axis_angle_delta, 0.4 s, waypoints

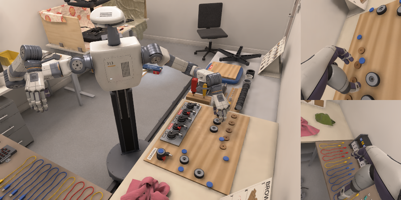R 379 -364 417, 0 0 -100, 100 0 0, 96, tips 15 -12 123, 21 106 124, 4 106 125, -13 107 122, -28 104 102. L 419 511 131, 2 7 -100, -100 2 -2, 59, tips 15 -10 124, 23 -83 125, 6 -84 125, -10 -40 66, -21 -39 59. Base. Camera 1268 -71 959, -80 17 -58, 25 97 -5

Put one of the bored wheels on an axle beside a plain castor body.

right position: 0.0 0.0 0.0
left position: -1.5 -0.5 -1.7; rotation: -0.76 0.26 -0.60 4.9; gripper: 5.9; thumb: 0.0 0.1 0.0; index: 0.0 0.0 0.0; middle: 0.0 0.0 0.0; ring: 0.0 0.0 0.0; little: 0.0 0.0 -0.1
base: 0.0 0.0 0.0
